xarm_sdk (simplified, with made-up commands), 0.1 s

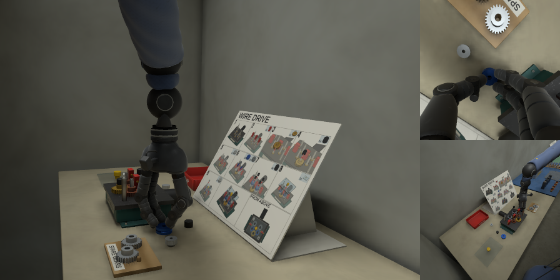R 588 -302 33, 0 0 -100, -61 79 0, 12, tips 0 -18 176, 15 17 178, -15 16 178. Camera 341 -1029 323, 44 89 -14, 90 -44 3
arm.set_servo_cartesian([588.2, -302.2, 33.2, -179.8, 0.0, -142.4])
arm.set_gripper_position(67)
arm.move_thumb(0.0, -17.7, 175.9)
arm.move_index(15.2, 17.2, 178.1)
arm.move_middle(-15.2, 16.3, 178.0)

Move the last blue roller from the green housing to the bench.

arm.set_servo_cartesian([588.2, -302.1, 32.9, -179.9, 0.0, -142.4])
arm.set_gripper_position(125)
arm.move_thumb(0.0, -23.7, 176.9)
arm.move_index(15.2, 22.2, 178.1)
arm.move_middle(-15.2, 22.3, 178.0)
